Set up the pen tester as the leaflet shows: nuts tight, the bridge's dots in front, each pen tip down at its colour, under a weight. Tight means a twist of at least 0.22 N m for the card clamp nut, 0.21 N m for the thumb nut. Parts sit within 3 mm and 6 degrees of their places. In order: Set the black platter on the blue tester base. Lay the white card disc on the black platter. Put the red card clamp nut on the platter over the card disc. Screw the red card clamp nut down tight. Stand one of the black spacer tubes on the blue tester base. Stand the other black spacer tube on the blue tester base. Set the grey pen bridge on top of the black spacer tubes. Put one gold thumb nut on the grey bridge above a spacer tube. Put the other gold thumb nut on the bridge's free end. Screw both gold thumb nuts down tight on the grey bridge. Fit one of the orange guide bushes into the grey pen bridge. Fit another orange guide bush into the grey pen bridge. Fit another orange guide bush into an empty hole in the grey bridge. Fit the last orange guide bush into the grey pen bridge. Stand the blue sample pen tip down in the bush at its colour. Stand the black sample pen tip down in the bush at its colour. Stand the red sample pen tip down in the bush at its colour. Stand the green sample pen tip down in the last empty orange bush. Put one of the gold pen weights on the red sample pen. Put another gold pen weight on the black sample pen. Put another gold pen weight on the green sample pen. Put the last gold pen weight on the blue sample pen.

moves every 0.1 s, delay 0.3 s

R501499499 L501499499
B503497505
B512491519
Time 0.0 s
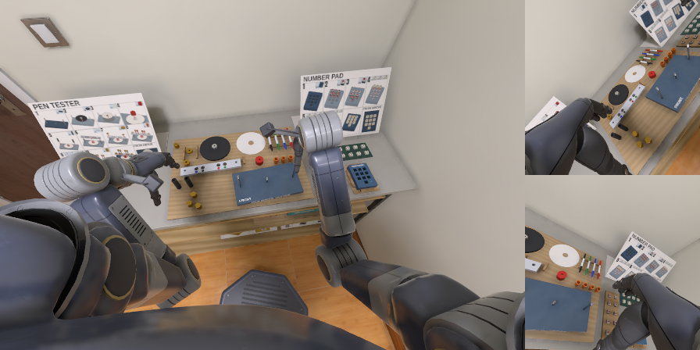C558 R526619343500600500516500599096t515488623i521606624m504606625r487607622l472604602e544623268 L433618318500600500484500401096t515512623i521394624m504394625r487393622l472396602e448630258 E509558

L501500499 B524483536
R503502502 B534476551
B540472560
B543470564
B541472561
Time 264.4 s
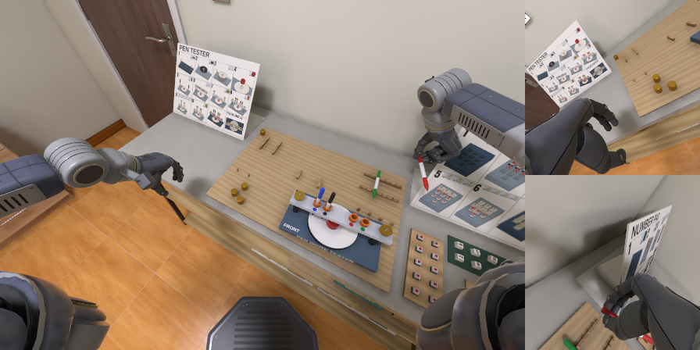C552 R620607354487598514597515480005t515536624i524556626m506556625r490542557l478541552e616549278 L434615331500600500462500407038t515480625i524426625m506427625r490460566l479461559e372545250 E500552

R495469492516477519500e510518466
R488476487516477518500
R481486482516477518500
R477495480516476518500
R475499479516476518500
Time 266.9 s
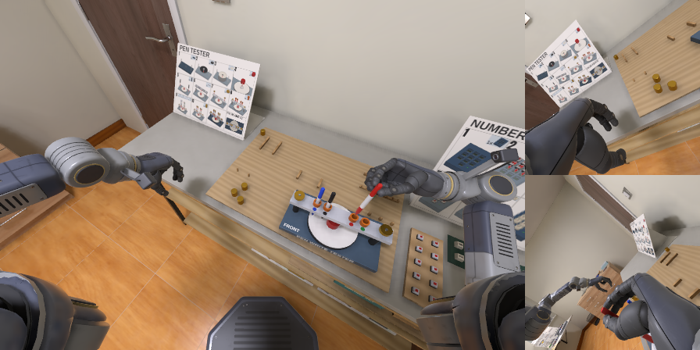C552 R560585308413500451451500587005t515536624i524556626m506556625r490543556l478541551e600615240 L434615332500600500462500407038t515480625i524426625m506427625r490460566l479461559e373545250 E500552

R502501500498500501500
R503503501497500502500
R502504501
R501505500499500500500
R500505499
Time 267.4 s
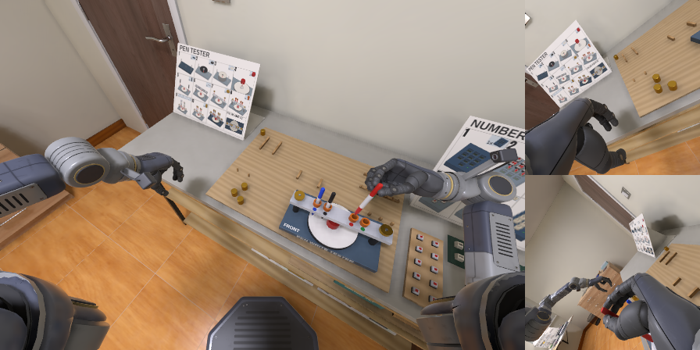C552 R560585308413499451451501587005t514536624i524556626m506557626r490543556l478541551e600614240 L434615332500600500462500407038t515480625i524426625m506427625r490460566l479461559e373545250 E500552

R500505499
R500504499
R500504499
R500505499
R500505499
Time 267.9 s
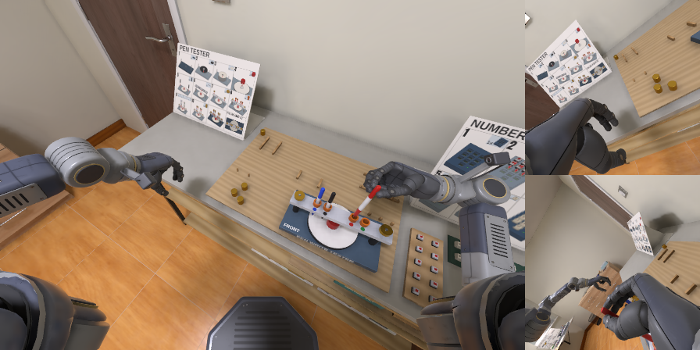C552 R561588309413497451451503587005t514536624i524556626m506557626r490543556l478541551e600615240 L434615332500600500462500407038t515480625i524426625m506427625r490460566l479461559e373545250 E500552

R500504499
R500504499
R500505499
R500505499
hold
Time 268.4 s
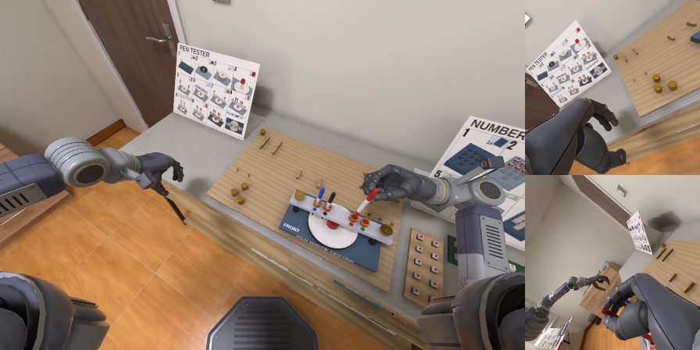C552 R561591309413497451451503587005t514536624i524556626m506557626r490543556l478541551e598616240 L434615332500600500462500407038t515480625i524426625m506427625r490460566l479461559e373545250 E500552

hold
hold
R500506499
R500513499
R500518499
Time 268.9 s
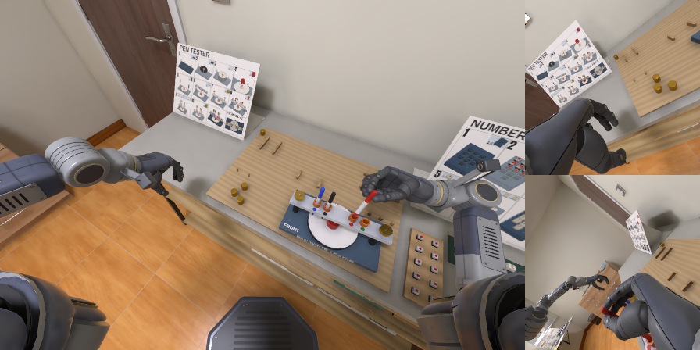C552 R561593309413497451451503587005t514536624i524556626m506557626r490543556l478541551e598617240 L434615332500600500462500407038t515480625i524426625m506427625r490460566l479461559e373545250 E500552

R500521499
R500521499e496503498
R500518499e498501498
R500513498
R500509498
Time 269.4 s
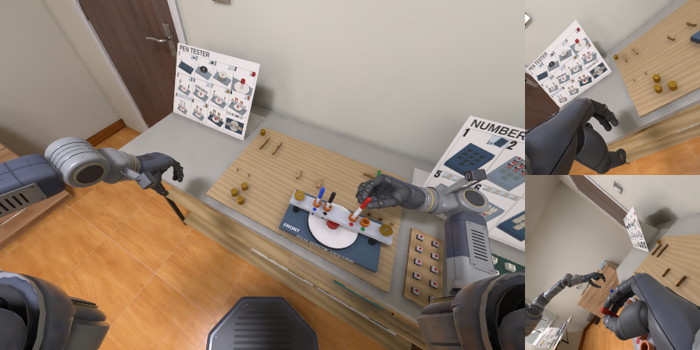C552 R561601309413497451451503587005t514536624i524556626m506557626r490543556l478541551e595619239 L434615332500600500462500407038t515480625i524426625m506427625r490460566l479461559e373545250 E500552

R500504499
hold
hold
Rt501509497i499495498m500496498
Rt500503499i500498499m500499499
Rt500499500i500501500m500501500
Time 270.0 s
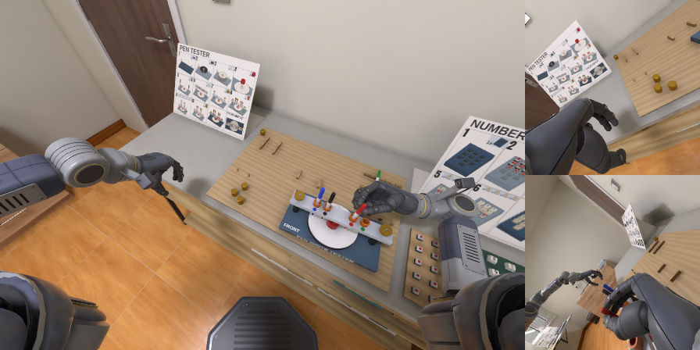C552 R561607309413497451451503587005t515536624i524556626m506557626r490543556l478541551e594620239 L434616332500600500462500407038t515480625i524426625m506427625r490460566l479461559e373545250 E500552

Rt500498500i500502500m500502500
Rt500497500i500503500m500503500
R500500499t500496500i500504500m500504500
Ri500506500m500505500r500498504l501499504
Rr500499504l500499503
Rr500498507l501498506
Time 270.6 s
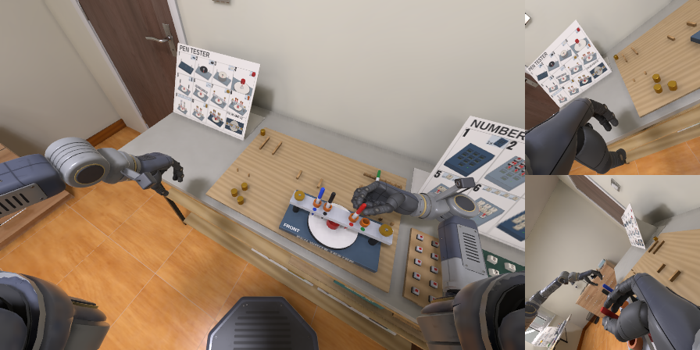C552 R561607309413497451451503587010t515533624i524558626m506559626r490543556l478541551e594620239 L434615332500600500462500407038t515480625i524426625m506427625r490460566l479461559e373545250 E500552

Rr500500504l500500503
Rr500500503l500500503
R503499500r500500502l500500502
R505498502r500500502
R509496505l501500501
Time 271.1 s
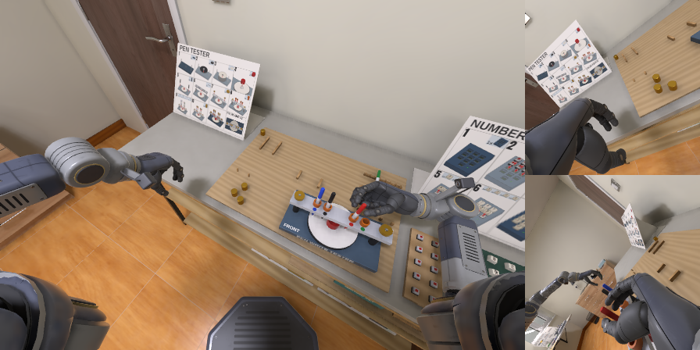C552 R561607309413497451451503587019t515530624i524564626m506564626r490541563l478540557e594620239 L434615332500600500462500407038t515480625i524426625m506427625r490460566l479461559e373545250 E500552

R512494506r500500501l501500501
R512490507499502499500r500499501
R511488509497505497500
R514495514492511491500r500499501
R519505518487518485500e513489488
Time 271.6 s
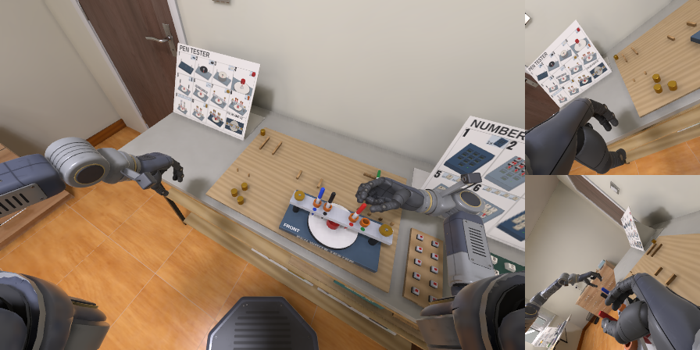C552 R565605311413497451451503587019t515530624i524564626m506564626r490541565l479540559e597617241 L434615332500600500462500407038t515480625i524426625m506427625r490460566l479461559e373545250 E500552

R519509518485522482500e512489483
R517510516485523481500e509490482
R515509514485523481500e508490483
R513508513485523482500e509488485
R512506513485523482500
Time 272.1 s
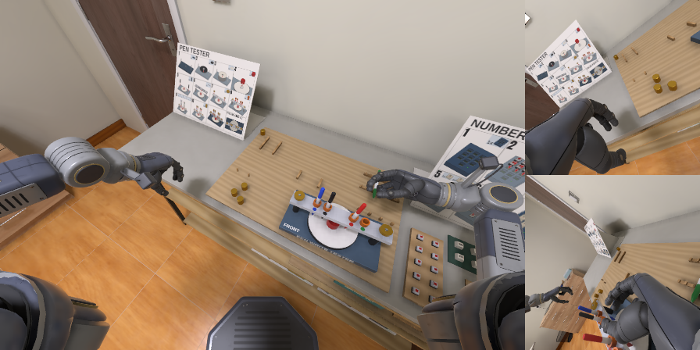C552 R572605320404509473477526594019t515530624i524564626m506564626r490540566l479540559e603612237 L434615331500600500462500407038t515480625i524426625m506427625r490460566l479461559e373545250 E500552

R511506513485523482500
R511506512485523482500
R510506512484523481500
R509506512484522481500
R509507513485522482500
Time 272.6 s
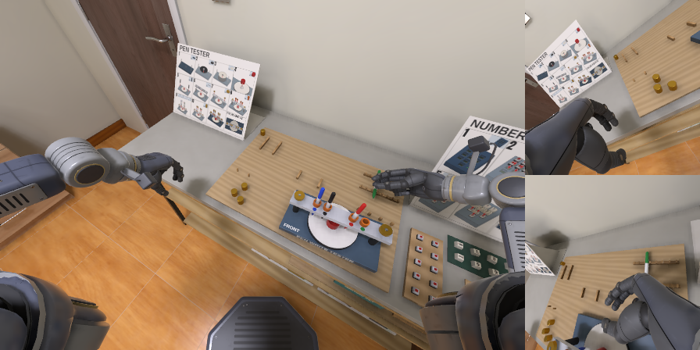C552 R580611330409540508529551581019t515530624i524564626m506564626r490540566l479540559e609605231 L434615332500600500462500407038t515480625i524426625m506427625r490460566l479461559e373545250 E500552

R509507514485523482500e519467535
R509506514485523482500e515466545
R509506514485523481500e508468553
R509507515485524481500e500472559
R509508516485524482500e491475563
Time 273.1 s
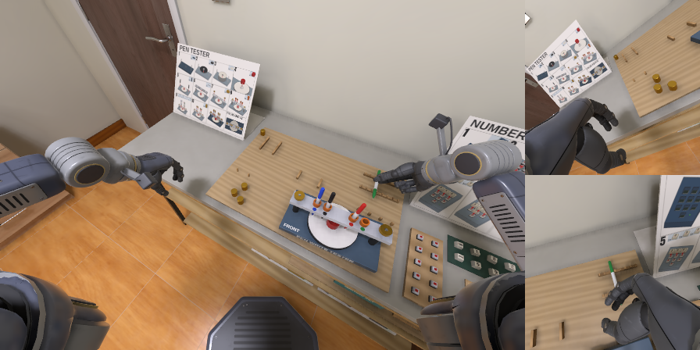C552 R587617339440576525578550538019t515530624i524564626m506564626r490540566l479540559e619589241 L434615332500600500462500407038t515480625i524426625m506427625r490460566l479461559e373545250 E500552

R510509517484523482500
R511509518484522482500e477477561
R511511519485522482500e471468560
R512511520486521482500e464473556
R513510521487520484500e456492551
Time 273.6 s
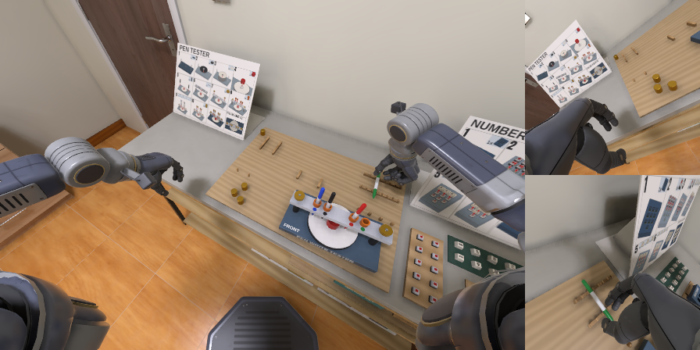C552 R594622347480597517597522487019t515530624i524564626m506564626r490540566l479540559e618575272 L434615331500600500462500407038t515480625i524426625m506427625r490460566l479461559e373545250 E500552

R514511521490516487500e456504541
R515513520493510491500e461507530
R513513515496505495500e471507519
R510511508499502498500
R506507503
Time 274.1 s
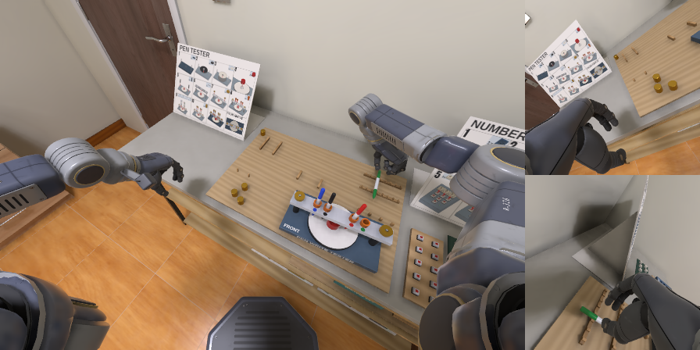C552 R603629358511599495587488453019t515530624i524564626m506564626r490540566l479540559e598567299 L434616331500600500462500407038t515480625i524426625m506427625r490460566l479461559e373545250 E500552

hold
hold
R500502499
R499509500500499500500
R498516501500498500500
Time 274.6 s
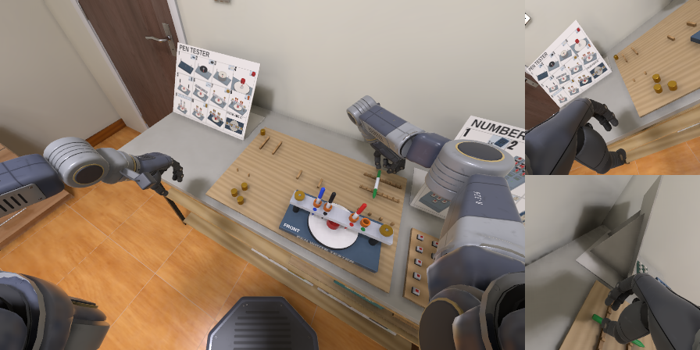C552 R606632362514599492585484451019t515530624i524564626m506564626r490540566l479540559e590569305 L434615331500600500462500407038t515480625i524426625m506427625r490460566l479461559e373545250 E500552

R498517500
R500513499
R500507499
hold
hold
